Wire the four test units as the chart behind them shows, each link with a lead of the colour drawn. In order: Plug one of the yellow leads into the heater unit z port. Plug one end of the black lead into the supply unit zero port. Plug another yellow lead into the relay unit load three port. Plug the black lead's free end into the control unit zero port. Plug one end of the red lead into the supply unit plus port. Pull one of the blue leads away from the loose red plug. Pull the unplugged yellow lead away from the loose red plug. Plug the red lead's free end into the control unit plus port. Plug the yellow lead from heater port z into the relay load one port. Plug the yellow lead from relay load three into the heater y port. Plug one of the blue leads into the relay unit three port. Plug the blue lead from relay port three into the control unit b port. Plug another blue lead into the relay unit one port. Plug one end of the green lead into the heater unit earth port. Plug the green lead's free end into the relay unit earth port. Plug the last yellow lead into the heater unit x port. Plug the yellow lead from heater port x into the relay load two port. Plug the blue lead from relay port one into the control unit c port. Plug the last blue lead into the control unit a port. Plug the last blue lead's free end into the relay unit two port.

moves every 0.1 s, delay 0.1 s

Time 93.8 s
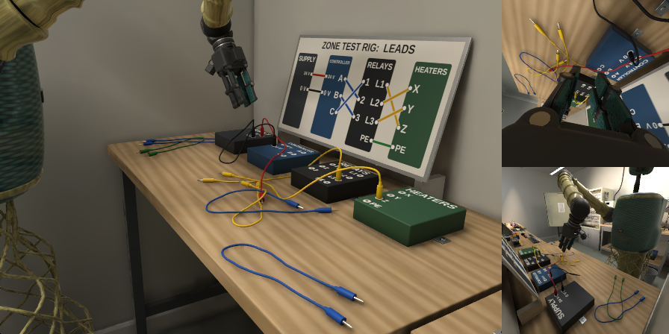C518 R494548548536586463573499568028e482444462

R491502440505483508500
R491501441506483510500e487489420
R491501442506482511500e472473425
R489499442506482513500e463471427
R488499441506482515500e460478427
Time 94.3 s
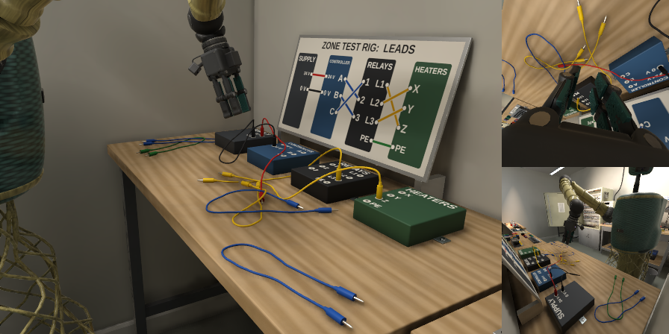C518 R489549516531594484547499588028e477438418

R491500444505483516500e465493429
R493500450504484516500e478517429
R493501453503485516500e486537429
R492505449502484517500e487547432
R491511447501483517500e487551439
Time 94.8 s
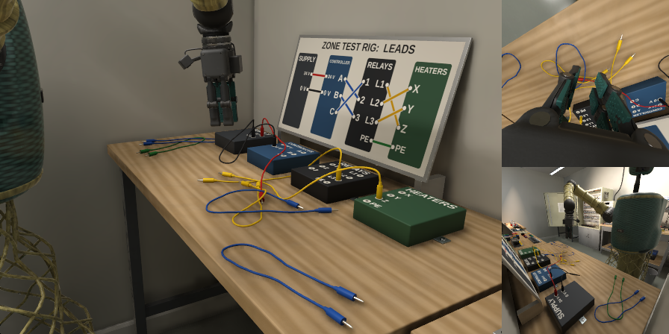C518 R484549487505600500518499598028e461441379

R493526453500485515500
R495541463498488513500
R497554479498493508500
R499559492498497503500e517509512
R500552497e518502519
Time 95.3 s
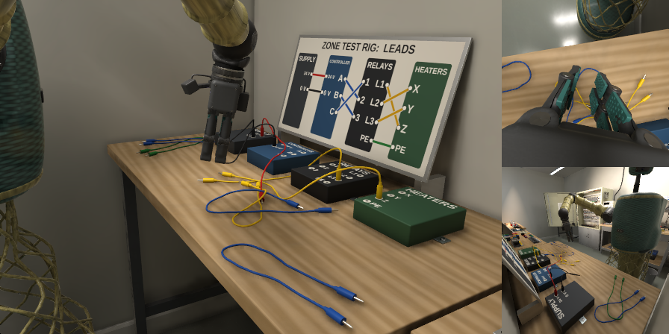C518 R480566466480598500494499600028e459464358

R500541500499500500500e516505516
R500528500e511506509
R500517500
R501508500
R500504500
